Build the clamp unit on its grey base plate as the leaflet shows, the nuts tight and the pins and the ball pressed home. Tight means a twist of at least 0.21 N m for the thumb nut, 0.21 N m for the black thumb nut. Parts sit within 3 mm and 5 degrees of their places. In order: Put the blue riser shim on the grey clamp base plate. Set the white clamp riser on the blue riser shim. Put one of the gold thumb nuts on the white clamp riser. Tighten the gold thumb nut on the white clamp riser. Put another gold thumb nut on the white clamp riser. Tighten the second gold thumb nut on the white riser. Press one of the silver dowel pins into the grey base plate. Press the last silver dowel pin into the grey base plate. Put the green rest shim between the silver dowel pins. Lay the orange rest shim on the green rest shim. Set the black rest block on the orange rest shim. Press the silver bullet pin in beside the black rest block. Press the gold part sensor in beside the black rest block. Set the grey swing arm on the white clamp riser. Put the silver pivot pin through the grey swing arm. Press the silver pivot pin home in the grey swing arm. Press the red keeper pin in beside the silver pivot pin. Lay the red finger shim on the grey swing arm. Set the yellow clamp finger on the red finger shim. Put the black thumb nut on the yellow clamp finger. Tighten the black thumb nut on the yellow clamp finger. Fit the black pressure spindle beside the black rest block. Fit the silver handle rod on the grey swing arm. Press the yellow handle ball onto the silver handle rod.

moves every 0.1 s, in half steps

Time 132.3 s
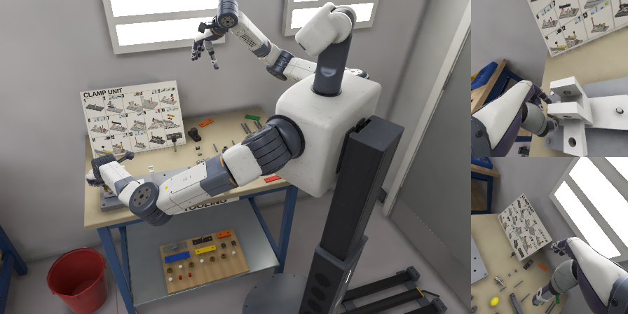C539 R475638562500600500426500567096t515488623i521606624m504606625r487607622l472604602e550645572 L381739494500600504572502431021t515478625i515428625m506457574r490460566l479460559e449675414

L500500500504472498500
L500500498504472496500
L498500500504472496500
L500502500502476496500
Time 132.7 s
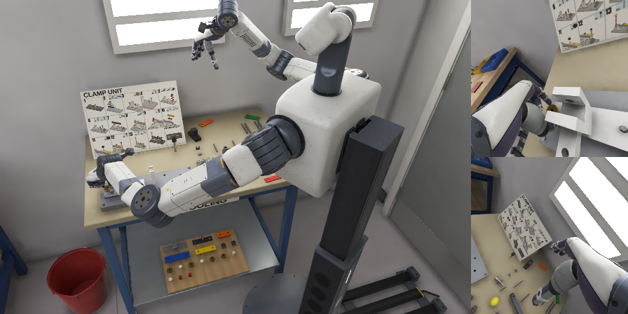C539 R475638562500600500426500567096t515488623i521606624m504606625r487607622l472604602e550645572 L381739494501600507585503447021t515478625i515428625m506457574r490460566l479460559e450676413

L500502500502480498500
L500500500502486498500
L500500500502490498500
hold
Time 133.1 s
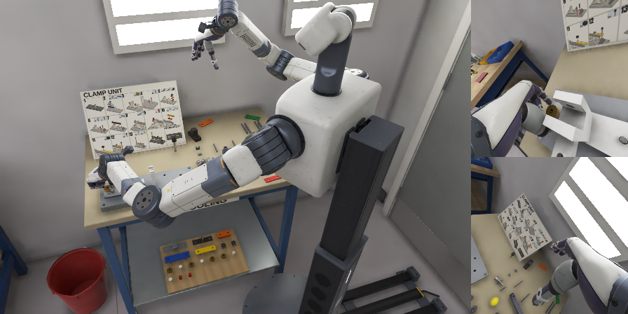C539 R475638562500600500426500567096t515488623i521606624m504606625r487607622l472604602e550645572 L381739494502600509589502455021t515478625i515428625m506457574r490460566l479460559e451677414

hold
hold
Lt500494500i500505500
hold
Lt500494500i500505500
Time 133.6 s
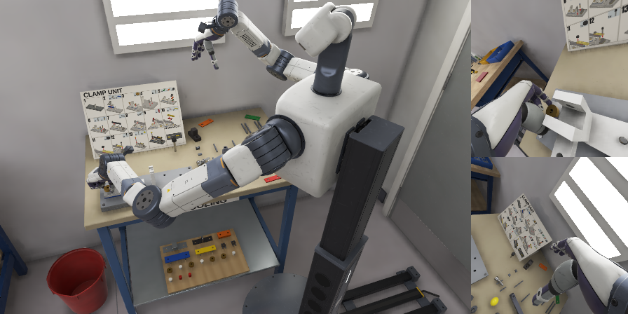C539 R475638562500600500426500567096t515488623i521606624m504606625r487607622l472604602e550645572 L381739494502600509589502455016t515475625i515431625m506457574r490460566l479460559e451677414

Lt500500499i500505500
Li500505500
Li500505500
Lt501487497i501510497m500500499r500500499
Lt503473492i504522491m500500497r500500497l500500498
Lt504462485i506532484
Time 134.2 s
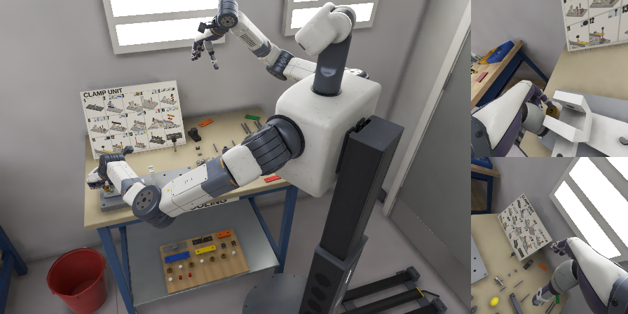C539 R475638562500600500426500567096t515488623i521606624m504606625r487607622l472604602e550645572 L381739494502600509589502455013t515474624i515436625m506457573r490460566l479460559e451677414

Lm500500497r500500497l501500497
Li505532484m500500497r500500497
Lm500500497r500500497l501499498
Lm500500497r500500497l500500498
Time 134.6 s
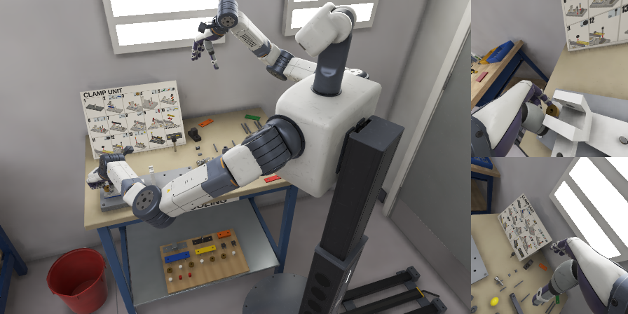C539 R475638562500600500426500567096t515488623i521606624m504606625r487607622l472604602e550645572 L381739494502600509589502455011t515472624i516437625m506456569r490460562l479460556e451677414

hold
L500500500498504500500m500500497r500499497l500500498
L498500502496514502500
L498500502494522503500m500500497r500499498l500499498
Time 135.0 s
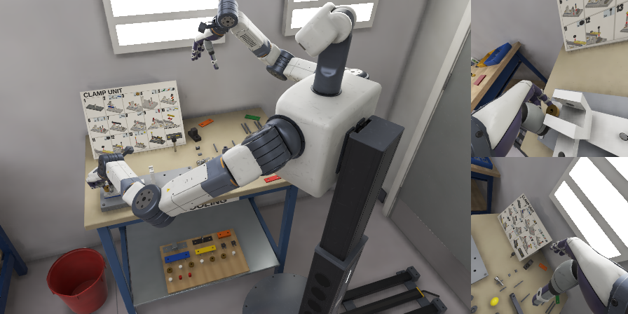C539 R476638562500600500426500567096t515488623i521606624m504606625r487607622l472604602e550645572 L381739494502600507586502450011t516473624i516437625m506456565r490459558l479460553e450677414

L500498502493526505500
L500500502493528505500m500499498r499499499
L500500502493530505500r499499499l500499499
L502498502493530505500
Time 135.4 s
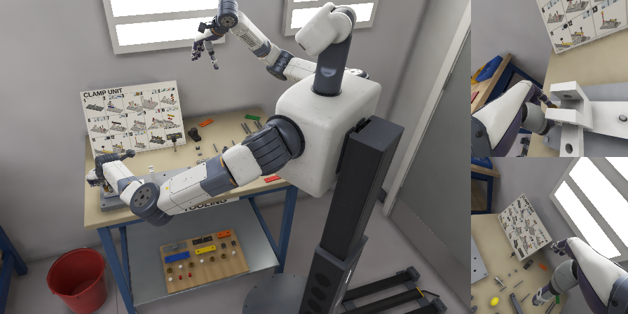C539 R475638562500600500426500567096t515488623i521606624m504606625r487607622l472604602e550645572 L381739494499600501575501434011t520472624i515437625m506455563r490458557l478459552e450675414

L502500504495530508500
L502500504495528508500t497465485r500499499
L504500504495528506500
L504500504495528506500
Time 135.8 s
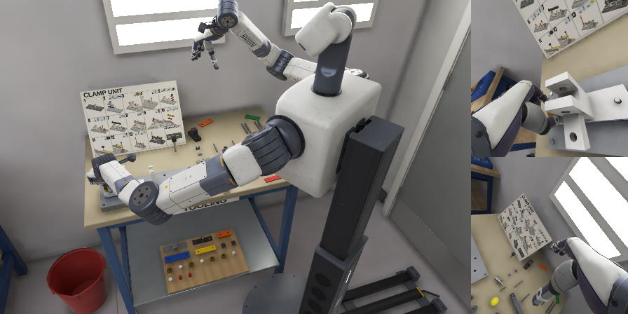C539 R475638562500600500426500567096t515488623i521606624m504606625r487607622l472604602e550645572 L380739494495600498563502422011t522472624i515437625m506455563r490457556l478458551e449674414

L504500504495530508500t494465485i507533484e494490499
L504500502497526506500
L504500502500516504500t492465485
hold
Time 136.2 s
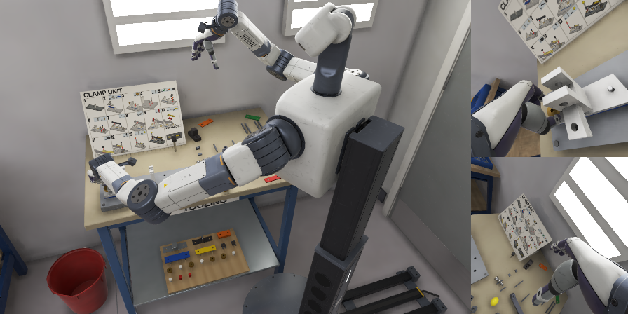C539 R475638562500600500426500567096t515488623i521606624m504606625r487607622l472604602e550645572 L381739494491600497549502413011t523472624i515436625m506455563r490457556l478458551e448673414

L502500502500502500500
L502500502
Lt490466485i506534483
L504500502498510502500
L504500502497520506500
L504500502498520504500
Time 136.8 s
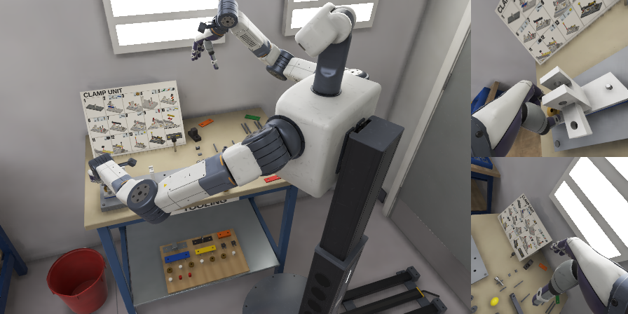C539 R475638562500600500426500567096t515488623i521606624m504606625r487607622l472604602e550645572 L381739494489599497545502411011t522472624i515436625m506455563r490457556l478458551e448673414

Lt489466485
L502500502500504500500
hold
Lt488466485i506535482
Lt496479493i504523491
L500500500500500500500t498496499i500504499
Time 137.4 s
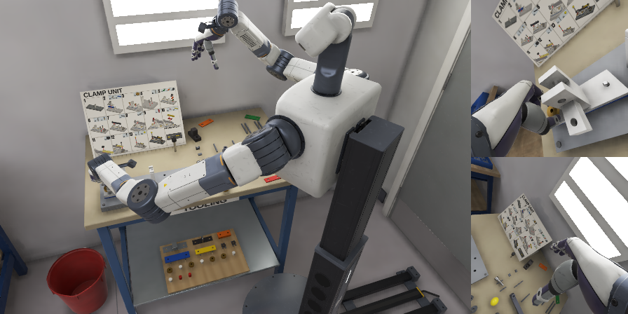C539 R475638562500600500426500567096t515488623i521606624m504606625r487607622l472604602e550645572 L381739494488599497542502409011t522472624i515436625m506455563r490457556l478458551e448673415

Lt500502500i500498500
Lt499504500i500496500
L500494500t498507500i501493500m500500502r500501501l500501501
L498482500t495510500i501489500m500502504r500503503l500500503
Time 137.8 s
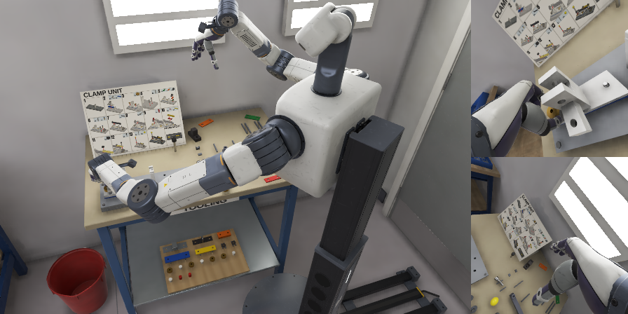C539 R476638562500600500426500567096t515488623i521606624m504606625r487607622l472604602e550645572 L381739495488599497542502409018t522476624i515431625m506455563r490458556l478458551e448673414

L500460498t494507500i500493500m500502507r500502506l501502505
L506430499t495503500m500501507r500501504l500501503
L516406500498504500500t497500500m500499506r500500503l501502504
L534396504498508500500m500499504r500500502
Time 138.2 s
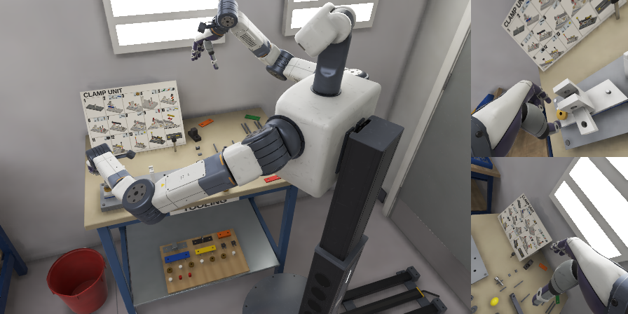C539 R475638562500600500426500567096t515488623i521606624m504606625r487607622l472604602e550645572 L382726495488599496541502409027t516483624i515424625m506457572r490460561l478460556e446668410

L552400506498512498500t499499500r500500502l501501503
L572412508498516496500r500500502
L586428508498520496500m500500501r500500502e496470463
L599444511499522494500r500500502l500500501
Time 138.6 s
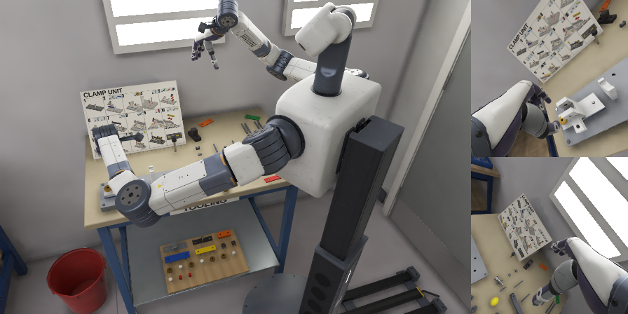C539 R475638562500600500426500567096t515488623i521606624m504606625r487607622l472604602e550645572 L396708496489599497531500405027t515482624i515424625m506457574r490460564l479461559e445662402

L608462510499524494500r500500502
L613480513499526494500
L617490513499526494500
L617498513499526494500
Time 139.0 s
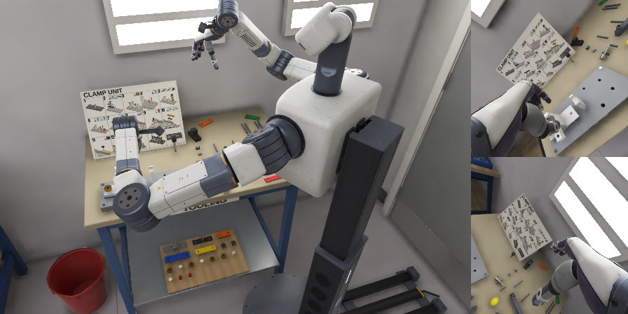C539 R475638562500600500426500567096t515488623i521606624m504606625r487607622l472604602e550645572 L418702499491600498514499401027t515482624i515424625m506457574r490460566l479461560e446660397

L617504513499528494500
L615512513499526494500
L615516513498526496500
L611518513498526496500
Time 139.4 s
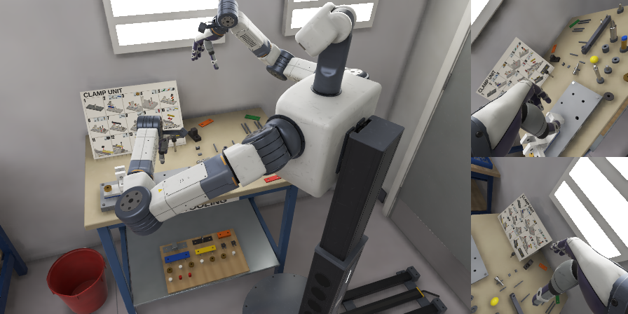C539 R475638562500600500426500567096t515488623i521606624m504606625r487607622l472604602e550645572 L439703501494600498498498400027t515482624i515424625m506457574r490460566l479461560e447663397

L611522513500526496500
L609528512501524494500e504520519
L608532510501524494500
L603536512500524496500
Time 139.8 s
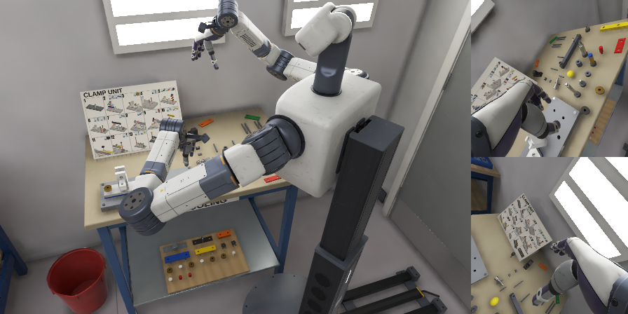C539 R475638562500600500426500567096t515488623i521606624m504606625r487607622l472604602e550645572 L464709504496600499478498402027t515482624i515424625m506457574r490460566l479461560e447667400

L601544511500524496500
L593552511500522496500
L583560509500518496500
L576570507500516498500
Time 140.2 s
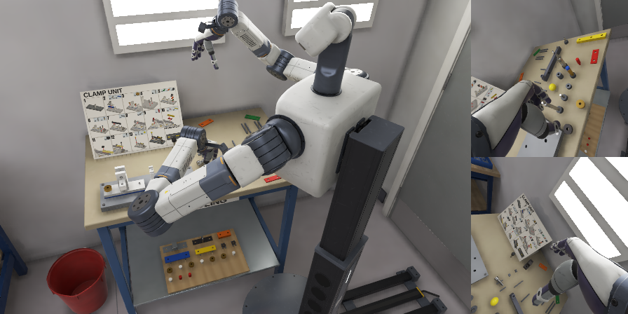C539 R475638562500600500426500567096t515488623i521606624m504606625r487607622l472604602e550645572 L484719506498600500463499407027t515482624i515424625m506457574r490460566l479461560e451676406

L564578505500514498500
L546582505500512498500
L532580504
L516570502500504500500
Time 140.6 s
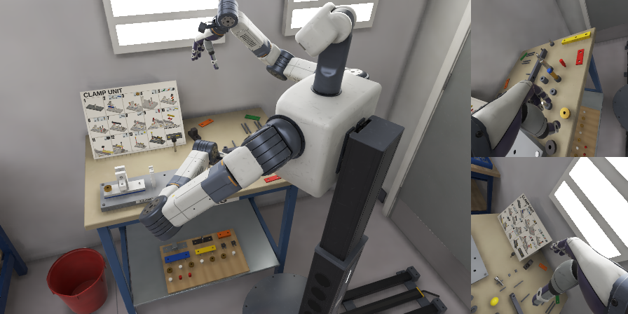C539 R475638562500600500426500567096t515488623i521606624m504606625r487607622l472604602e550645572 L494736507499600500456499410027t515482624i515424625m506457574r490460566l479461560e456684409

L508554501
L500536500
L500522500
hold
